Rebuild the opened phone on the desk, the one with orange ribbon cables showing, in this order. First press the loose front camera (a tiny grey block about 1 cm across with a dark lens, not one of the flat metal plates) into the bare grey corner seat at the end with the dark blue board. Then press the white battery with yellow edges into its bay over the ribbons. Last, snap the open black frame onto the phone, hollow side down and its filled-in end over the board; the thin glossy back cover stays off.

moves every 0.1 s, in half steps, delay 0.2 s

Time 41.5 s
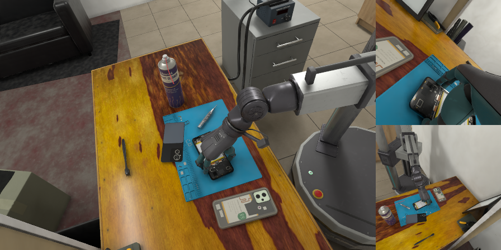C554 R501663330500600499407500463072t515504622i523592622m507591623r492528564l483531556e551611346

Rt500510500i500495501m500495500r500500499
Rt500501500i501500500m500500499r500499500
Rt500499500i500501500m500501500r499500500
Rr500500499
Rt500499500i499501500m500501500r500501500
Rt500499500m500501500l500500501
R498500498t500496500i500503499m500503500
Rm500502500
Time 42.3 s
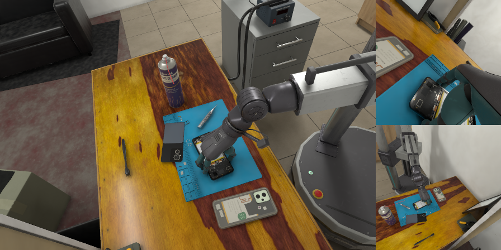C554 R501663330500600499407500463076t515502622i523594622m507594623r492529565l483531556e551611346

Rt500498500i500501500r500500503l500500502
Rl500499506
R500494498r499502509l500500510
R501486496i501500500m499500500l500500506
R501480494r500501506l500500505
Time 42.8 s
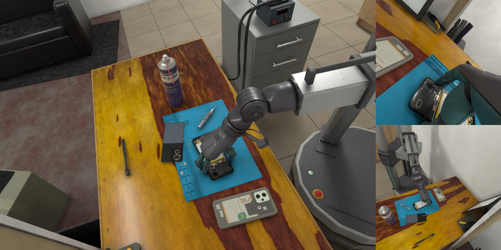C554 R501662330500600499407500463081t515499622i523595622m507596623r492529570l482530562e551611346

R500480490r500501503l500501506
R500486490502500500500r500501503
R499494494l500502504
Rr500500501l500501502
hold
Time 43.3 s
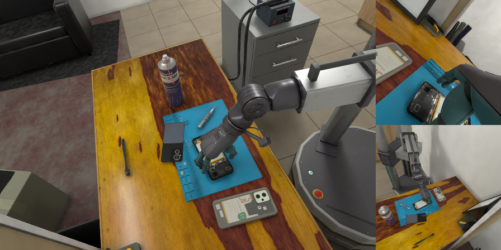C554 R501658329500600500407500463081t515499622i524595622m506596623r491531578l482532570e551608344

hold
Rt500503500i500497501m500496500
R501500496t500507500i500493501m500493500
Rt500510500i500490501m500490500
R503500496t500511500i500489501m500489500
R503500496t500509500m500495500
Rm500496500
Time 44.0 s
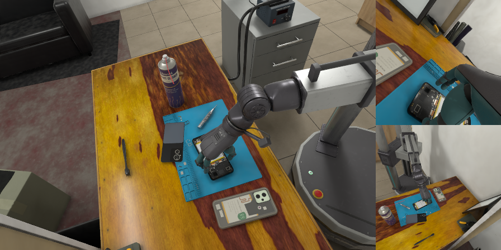C554 R502658328500600500407500463062t515508622i524585623m506586623r491531578l482532570e551608344

R501500496i499496500m500496500r500500498l501500499
R501500496t500494500i500501500m500499500r500500499l500500501
R501500496t500497500i500500499m500499500
R501500496t500501500i500501500
R501502496t501514498i499495500m500493499r500499498l501500499
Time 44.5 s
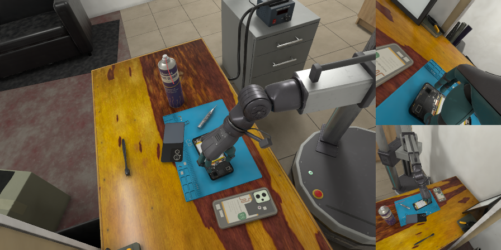C554 R502658328500600500407500463056t515510622i524581623m506581623r491531578l482532570e552608344

R501502496t500501500i500500501m501500500r499500500l501501500
R503500496t500499500i500501500m500501500r500500501
R503500496r500500501
R501504496
R498510498
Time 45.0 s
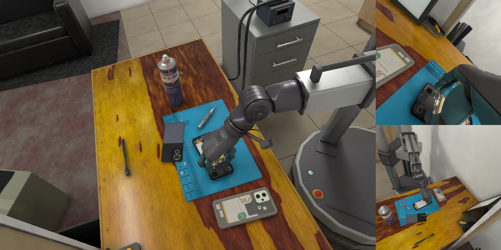C554 R502659327500600500407500463051t515514622i523581623m506580623r491531579l482532570e552608343

R500510498r500500499
R500510498
R500508498
R498508498
R498510498
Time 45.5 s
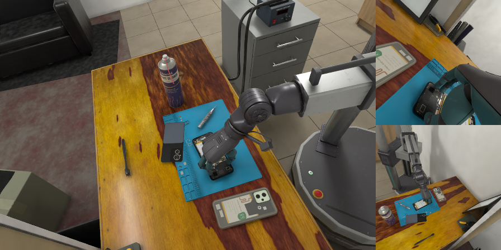C554 R502661327500600500407500463052t515514622i524581623m506581623r491531578l482532570e552610343

R500512500t499500500m500501500
R500514500
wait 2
R498492498t499495501i500504500m501505501
R498470500t499490500i500508500m501510501
R498444500t500488500i500510499m500512500
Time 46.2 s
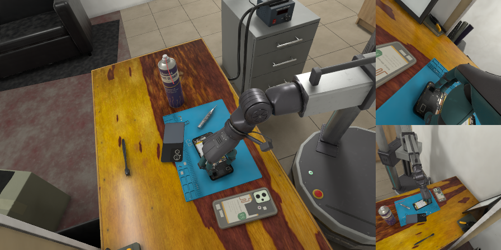C554 R503661327500600500407500463052t515514622i524581623m506582622r491531578l482532570e552609343

R500430500t500490500i500510499m500510500
R500434498i500506499m499505500
R500448498m500502500
R500470498
hold
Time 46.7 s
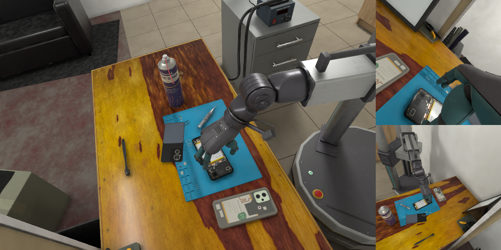C554 R502646327500600500407500463079t515500622i524594622m506595623r491531578l482532570e552596343

hold
hold
hold
hold
hold
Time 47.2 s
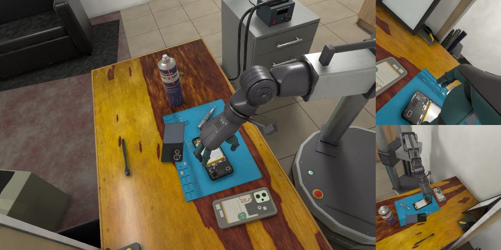C554 R502644327500600500407500463080t515500622i524595622m507595623r491531578l482532570e552595343

hold
hold
hold
hold
hold
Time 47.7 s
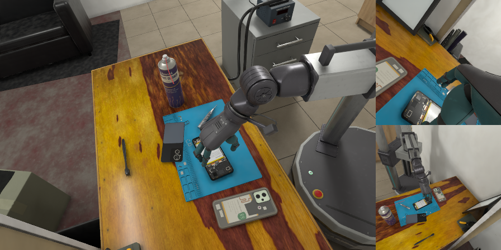C554 R502644327500600500407500463080t515500622i524595622m507595623r491531578l482532570e552595343

done
